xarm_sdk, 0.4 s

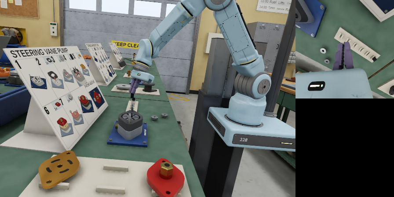R 84 -523 105, 28 -28 -92, -71 -70 0, 3. Camera 906 -478 312, -96 3 -28, 0 100 9
arm.set_servo_cartesian([84.4, -522.6, 105.4, -180.0, -23.3, -45.5])
arm.set_gripper_position(35)

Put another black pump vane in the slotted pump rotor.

arm.set_servo_cartesian([182.4, -523.1, 129.5, -179.4, -23.8, -6.1])
arm.set_gripper_position(0)
